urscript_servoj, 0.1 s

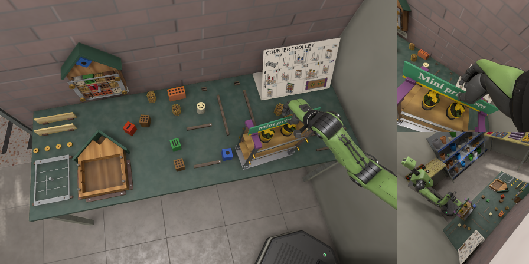R joints 34 28 102 -102 38, 584 -389 447, 10 -5 -99, 69 -71 11, 19, tips 12 32 124, 21 66 126, 4 66 126, -10 37 60. Torso joints 898. Base. Camera 643 170 1381, 20 -33 -92, -86 -52 -1
servoj([0.5898, 0.4907, 1.7849, -1.7752, 0.6600])
rq_move(203)
set_thumb([0.012, 0.032, 0.124])
set_index([0.021, 0.066, 0.126])
set_middle([0.004, 0.066, 0.126])
set_ring([-0.010, 0.037, 0.060])
set_torso([0.898])
set_base([0.000, 0.000, 0.0000])

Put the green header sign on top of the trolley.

servoj([0.6552, 0.4944, 1.8045, -1.8558, 0.6355])
set_thumb([0.012, 0.031, 0.124])
set_middle([0.004, 0.067, 0.125])
set_ring([-0.010, 0.036, 0.060])
set_base([0.000, 0.000, 0.0002])
